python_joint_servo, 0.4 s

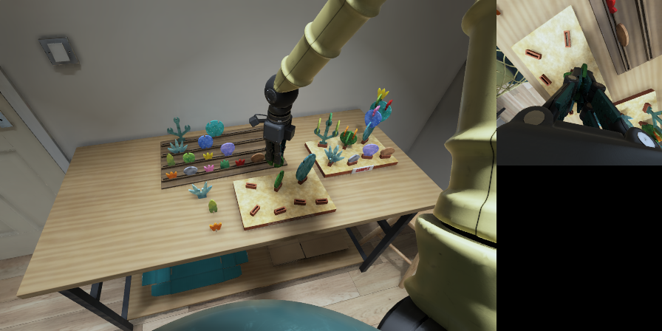R joints 146 19 4 119 -37 -32 -15, 638 -297 165, 0 0 -100, 63 -78 0, 5. Torso joints 650. Base. Camera 127 -27 701, 66 -23 -71, -33 -94 0
arm.servo_j([2.555, 0.338, 0.070, 2.075, -0.637, -0.560, -0.257])
arm.gripper.move(0.005)
torso.move(0.650)
base.move(0.000, 0.000, 0.000)

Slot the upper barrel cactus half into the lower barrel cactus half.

arm.servo_j([2.548, 0.335, 0.068, 2.077, -0.639, -0.551, -0.255])
arm.gripper.move(0.000)
